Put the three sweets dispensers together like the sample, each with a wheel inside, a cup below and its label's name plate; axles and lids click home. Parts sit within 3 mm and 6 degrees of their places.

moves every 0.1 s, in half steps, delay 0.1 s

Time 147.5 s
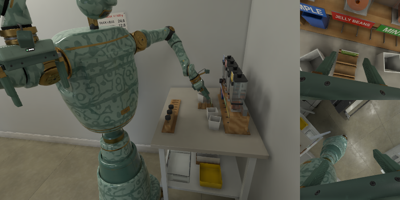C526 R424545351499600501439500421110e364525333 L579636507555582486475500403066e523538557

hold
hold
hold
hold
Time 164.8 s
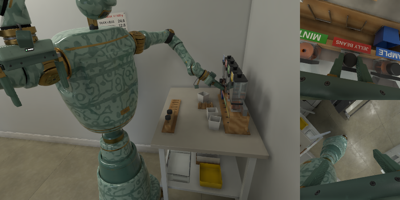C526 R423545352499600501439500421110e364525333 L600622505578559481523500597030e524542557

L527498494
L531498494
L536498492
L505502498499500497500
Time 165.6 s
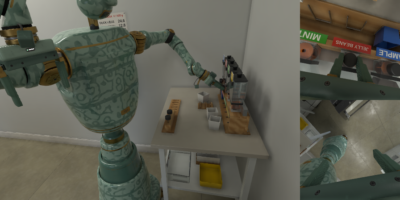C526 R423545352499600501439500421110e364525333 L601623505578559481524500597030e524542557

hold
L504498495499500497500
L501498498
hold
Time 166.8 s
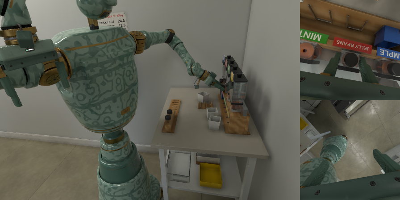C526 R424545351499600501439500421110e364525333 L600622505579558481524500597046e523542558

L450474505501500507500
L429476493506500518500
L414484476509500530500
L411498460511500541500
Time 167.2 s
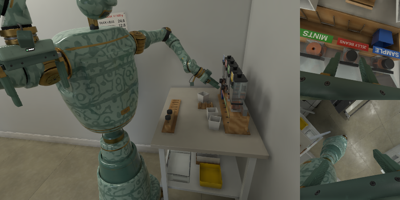C526 R424545351499600501439500421110e364525333 L588617504574565483523499597046e516538563

L410510451512500549500
L411514449514500554500
L413514450515502556500
L413512450514502558500
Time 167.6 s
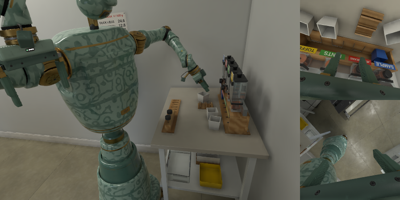C526 R424545351499600501439500421110e364525333 L569619494546588491523498597046e521539559

L413510450514502558500
L415510450514502558500
L415508450514502558500
L415506450514500558500e554522436
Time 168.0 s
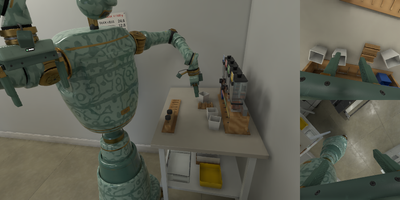C526 R424545351499600501439500421110e364525333 L551621484505600500525498597046e532545549

L415506450513500556500
L413506450512500553500
L408510450513502551500
L409516453511500546500
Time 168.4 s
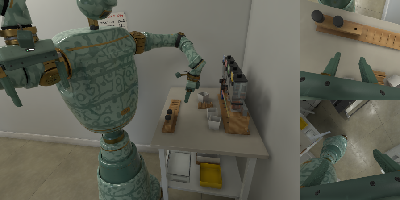C526 R424545351499600501439500421110e364525333 L532623473466593510526499597046e542550534

L420522464508500536500
L441526479504500521500
L465522491501500509500
hold
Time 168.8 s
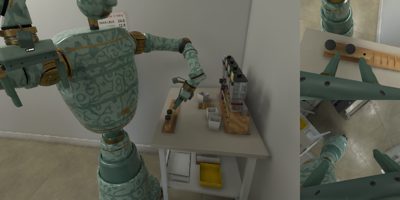C526 R424545351499600501439500421110e364525333 L517628467446583515527499596046e544556525

L497502501
hold
hold
hold
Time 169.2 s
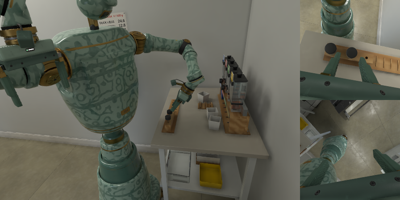C526 R424545351499600501439500421110e364525333 L516629467445582515526500596046e544556525

L495508507501500503500
L488518512
L482526512
L481528509
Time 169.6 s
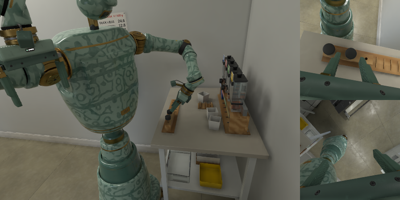C526 R424545351499600501439500421110e364525333 L514631468444582515526500596046e543558526

L482524506
L486518503
L492510503
L497504501
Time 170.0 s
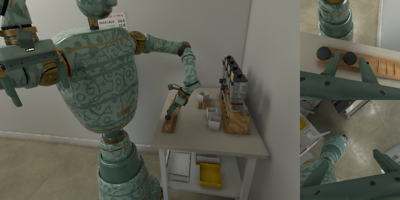C526 R424545351499600501439500421110e364525333 L511636470444582516527500596046e543560526

hold
hold
L500498500500500500460
L500498500500500500460
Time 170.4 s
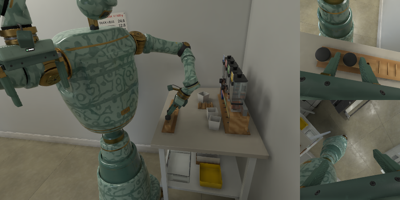C526 R424545351499600501439500421110e364525333 L511636470444582515526500596046e543560526

L500500500500500500460
L500500500500500500490
L500496500500500500490
L499476502500500500490
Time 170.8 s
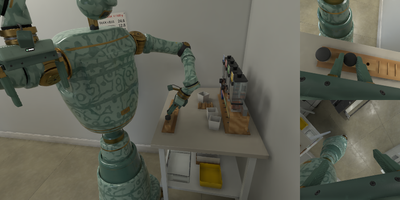C526 R424545351499600501439500421110e364525333 L511636470444582516526500596029e543560526

L499454502
L503438499499500497500
L510436498498500490500
L539452491493500471500
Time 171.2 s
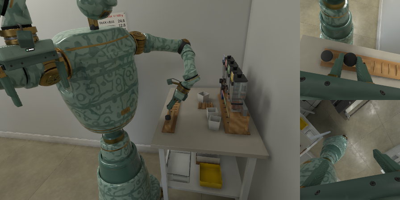C526 R424545351499600501439500421110e364525333 L512624469448584514526500597029e543554529

L566476483490500452500
L580494480487500440500
L583504479484500435500
L581506478481500433500
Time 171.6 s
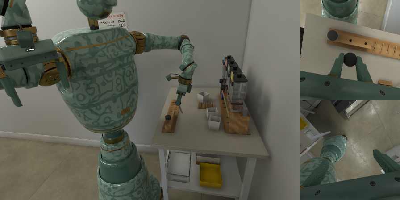C526 R424545351499600501439500421110e364525333 L528622465486599505526498597029e542551532

L579506479482498431500
L578506481482498431500e497506501
L576504480482500431500e497516497
L577500478482500431500
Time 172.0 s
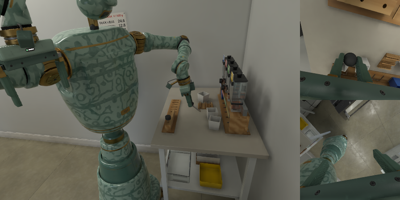C526 R424545351499600501439500421110e364525333 L545623461535593492525499597029e542553533

L577498478482500431500
L579498479484500436500
L577498478485500444500
L568498483489500460500
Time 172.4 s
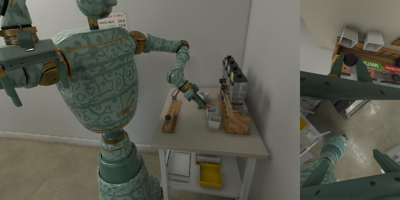C526 R424545351499600501439500421110e364525333 L562622456573566482524500597029e541560530

L550498489494502478500
L528500495498502490500
hold
hold
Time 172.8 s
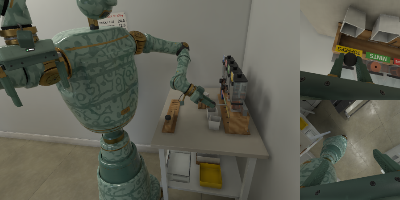C526 R424545351499600501439500421110e364525333 L569622454579557479525500597029e541561529

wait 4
L499500502
hold
hold
hold
L502500501
L507500499
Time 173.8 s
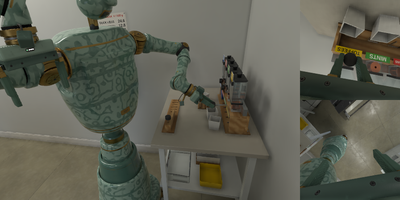C526 R424545351499600501439500421110e364525333 L569622454579558480525500597029e541561529

L510498498
L510498498
L512498498
L512498498
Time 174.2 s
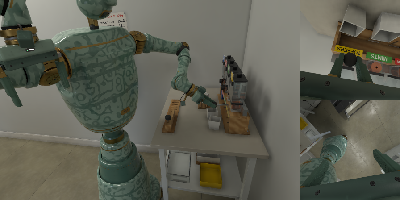C526 R424545351499600501439500421110e364525333 L571622454579558480525500597029e541560529

L510498498
L510498498
L512498498
L512500498
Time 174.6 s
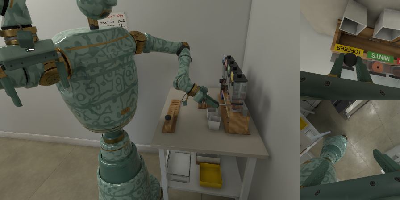C526 R424545351499600501439500421110e364525333 L574622453579558479525500597029e541560529

L510500498500498500500
L510498498
L511498496
L510498498
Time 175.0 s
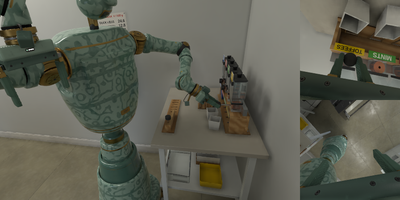C526 R424545351499600501439500421110e364525333 L576622452579558480524500597029e542560528

L510500498
L510500498
L510498498
L512498498
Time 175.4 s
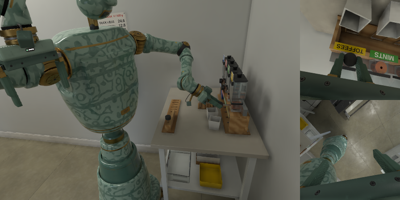C526 R424545351499600501439500421110e364525333 L579622452579558480524500597029e542560527

L512498498
L510498498
L510498498
L512500497e505492493
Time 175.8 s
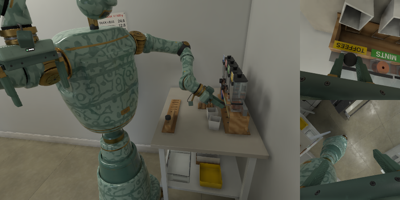C526 R424545351499600501439500421110e364525333 L581622451579558480524500597029e543559527

L512500497
L510498498
L509498499
L510498498
